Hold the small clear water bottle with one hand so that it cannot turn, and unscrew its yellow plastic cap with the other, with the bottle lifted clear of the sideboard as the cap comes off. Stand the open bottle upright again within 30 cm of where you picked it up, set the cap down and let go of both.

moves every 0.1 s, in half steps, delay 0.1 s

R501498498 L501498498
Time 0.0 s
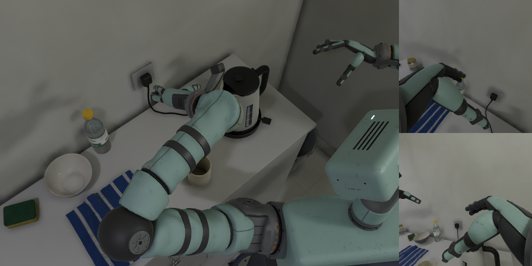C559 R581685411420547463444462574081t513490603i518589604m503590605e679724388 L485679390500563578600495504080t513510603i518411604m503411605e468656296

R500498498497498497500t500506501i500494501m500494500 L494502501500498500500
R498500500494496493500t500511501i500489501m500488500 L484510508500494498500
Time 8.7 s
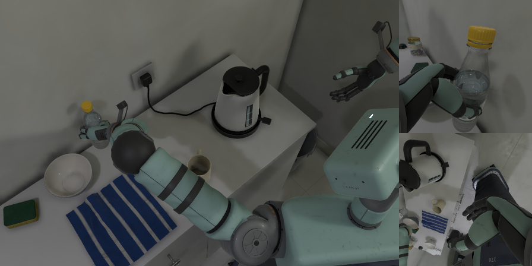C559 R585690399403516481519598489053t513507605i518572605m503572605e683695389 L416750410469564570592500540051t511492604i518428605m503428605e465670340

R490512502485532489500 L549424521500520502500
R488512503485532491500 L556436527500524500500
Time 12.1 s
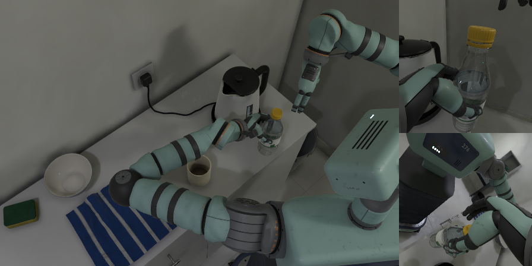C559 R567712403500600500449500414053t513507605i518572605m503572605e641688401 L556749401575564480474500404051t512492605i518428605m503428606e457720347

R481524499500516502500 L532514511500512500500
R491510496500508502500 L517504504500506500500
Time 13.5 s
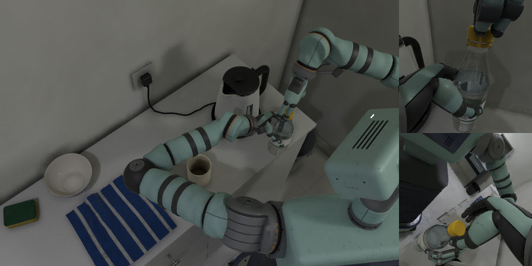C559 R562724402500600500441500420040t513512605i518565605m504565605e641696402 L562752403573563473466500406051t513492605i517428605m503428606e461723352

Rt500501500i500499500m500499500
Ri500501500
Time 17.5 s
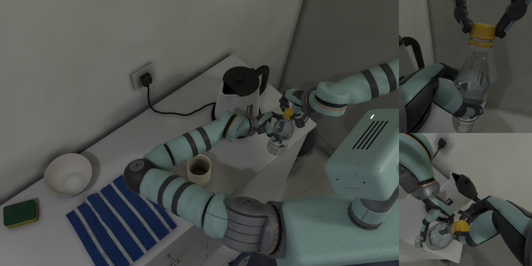C559 R562724402501600500438500579023t512522604i518556605m503558605e651661391 L562752403573563473466500406051t514493604i517428605m503429605e461723352

R502496500499418502500
R502496500499438502500
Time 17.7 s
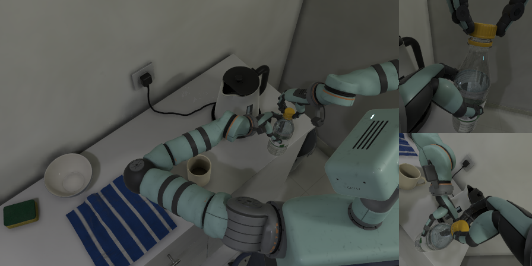C559 R562724402501600501414500552022t512522604i518556605m503558606e656666392 L562752403573563473466500406051t514493604i517428605m503429605e461723352

R502494500498466500500
R502490500 Lt501473495
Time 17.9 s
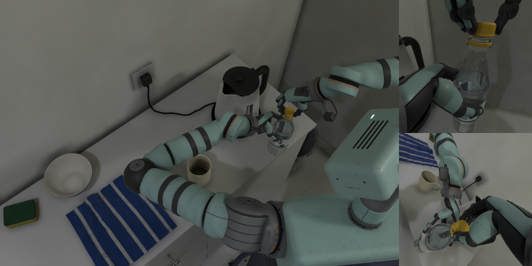C559 R562723402500600501406500534022t512522604i518556605m503558606e658668393 L562752403573564473466500406051t513493604i517428605m503429605e461723352

R501492498t501521493i499488496m501489496
R501496498500500500500t501519494i499489496m501490496
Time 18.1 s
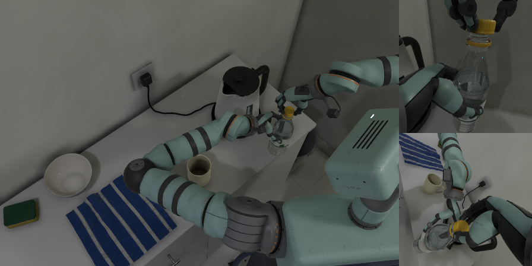C559 R562723402500600500405500532022t512522604i518556605m503558606e658668393 L562752403573563473466500406051t513492604i517428605m503429605e461723352

hold
Ri499489497
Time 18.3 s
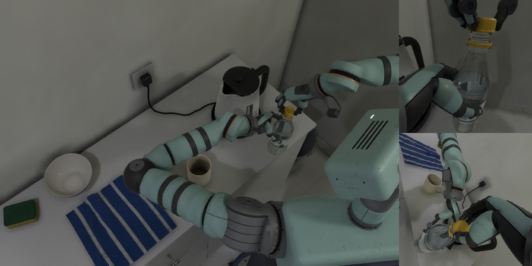C559 R562723402500600500405500532023t512521604i518556605m503558605e658668393 L562752403573563473466500406051t512492604i517428605m503429605e461723352

R501496498
R503490497
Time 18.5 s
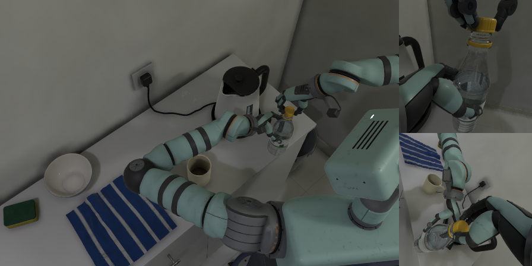C559 R562723402500600500405500532023t512521604i518556605m503558605e658668393 L562752403573563473466500406051t512492604i517428605m503429605e461723352

R504482501
R510476514500506500500
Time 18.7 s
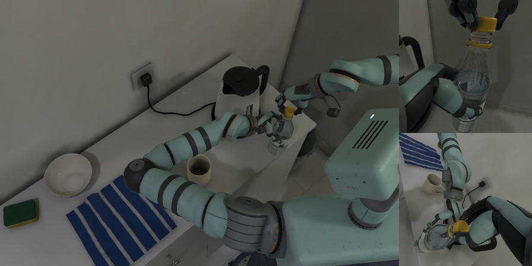C559 R563722402500600500405500532023t512521604i518556605m503558605e658668393 L562752403573563473466500406051t512492604i517428605m503429605e461723352

R517474529500512500500
R528486545500520500500 L497492495
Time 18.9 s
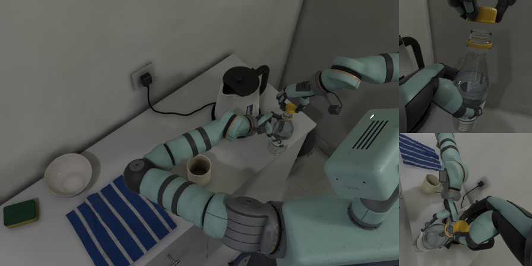C559 R564719405500600500406500535023t512521604i518556605m503558605e659667392 L562752403573563473466500406051t512492604i517428605m503429605e461723352

R536504561500528500500 L487488491500498500500
R539524564502530500500 L476480485500494500500
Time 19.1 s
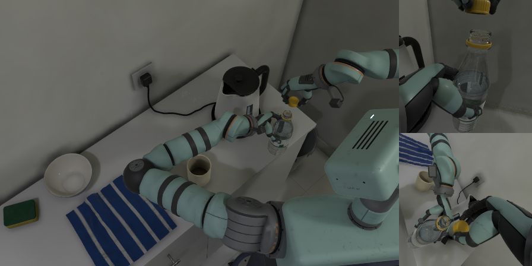C559 R566718409500600500408500540023t512521604i518556605m503558605e660667391 L561752403573563473466500406051t512492604i517428605m503429606e460723352

R536540561502528500500t502522493i499488496m501490496 L464472478500492500500
R532552554500524500500t503525491i499486495m501489495 L449464476500490500500
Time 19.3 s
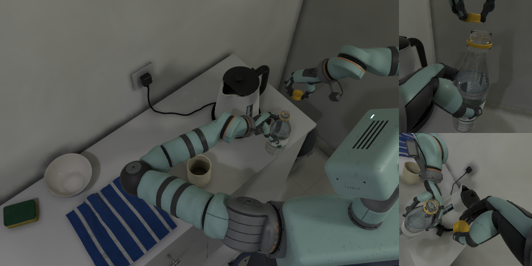C559 R571722419500600500415500553023t512521604i518556605m503558605e663670392 L558750401573563476468500405051t511492604i517428605m503428606e456719346

R528562547500524500500t503527490i499484494m501488495 L436456477500486500500
R524568539502522500500t503529489i499484494m501487495 L434452482500484500500t504473496m500509498
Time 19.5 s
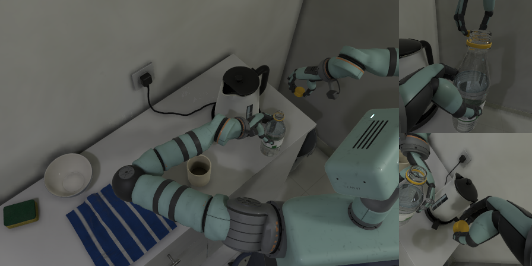C559 R574729425500600499420501561023t512521604i518555605m503557605e664673393 L551746399574563479473500404051t511492604i517428605m503428606e452712339

R521572534502520501500 L431450488500482500500
R519576528502520501500 L429450495500480500500
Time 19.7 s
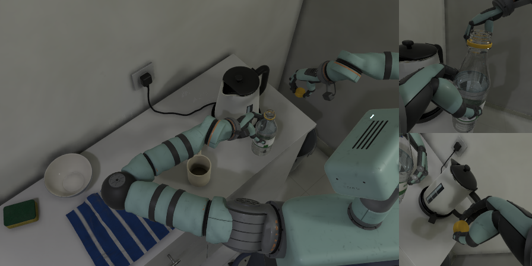C559 R577737429500600500426500567023t512521604i518555604m503557605e664677395 L543741397576563484480500402051t512492604i517428605m503429605e449704331

R516578523502518500500 L431452503500480500500
R513582517500518500500 L430452509500478500500
